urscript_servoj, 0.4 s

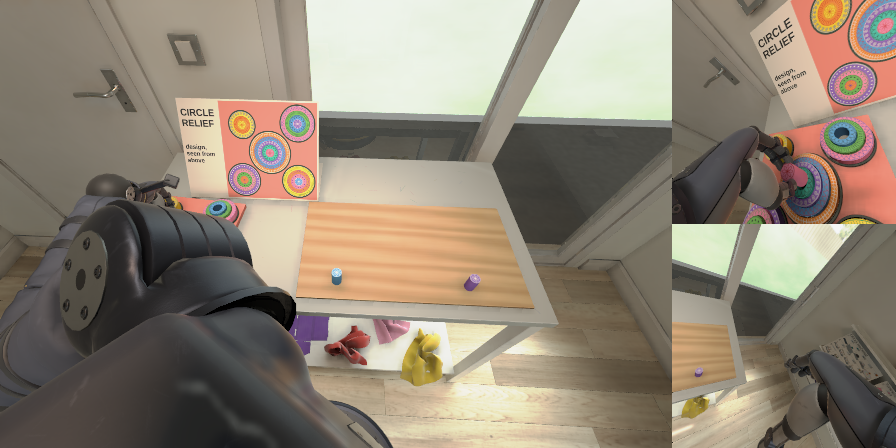R joints 91 35 -64 117 -115 105 -108, 498 -101 450, 0 0 -100, 100 0 0, 96, tips 15 -12 123, 21 106 124, 4 106 125, -13 107 122, -28 104 102. L joints -49 25 67 96 43 -54 21, 94 729 117, 5 1 -100, -36 -93 -3, 18, tips 15 -29 124, 24 -63 125, 6 -62 125, -10 -43 56, -22 -42 51. Torso joints 807. Base. Head 49 52. Camera 99 57 712, 40 47 -79, 75 -66 0
servoj([1.5863, 0.6031, -1.1229, 2.0435, -2.0096, 1.8384, -1.8784]) # right
rq_move(0) # right
set_thumb([0.015, -0.012, 0.123]) # right
set_index([0.021, 0.106, 0.124]) # right
set_middle([0.004, 0.106, 0.125]) # right
set_ring([-0.013, 0.107, 0.122]) # right
set_little([-0.028, 0.104, 0.102]) # right
servoj([-0.8621, 0.4348, 1.1754, 1.6800, 0.7542, -0.9435, 0.3745]) # left
rq_move(207) # left
set_thumb([0.015, -0.029, 0.124]) # left
set_index([0.024, -0.063, 0.125]) # left
set_middle([0.006, -0.062, 0.125]) # left
set_ring([-0.010, -0.043, 0.056]) # left
set_little([-0.022, -0.042, 0.051]) # left
set_torso([0.807])
set_base([0.000, 0.000, 0.0000])
set_head([0.8556, 0.9059])

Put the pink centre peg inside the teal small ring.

servoj([-0.8654, 0.4326, 1.1805, 1.6669, 0.7553, -0.9347, 0.3690]) # left
rq_move(247) # left
set_thumb([0.017, -0.046, 0.119]) # left
set_index([0.022, -0.052, 0.122]) # left
set_middle([0.006, -0.057, 0.124]) # left
set_little([-0.021, -0.042, 0.051]) # left
set_base([0.000, 0.000, -0.0003])
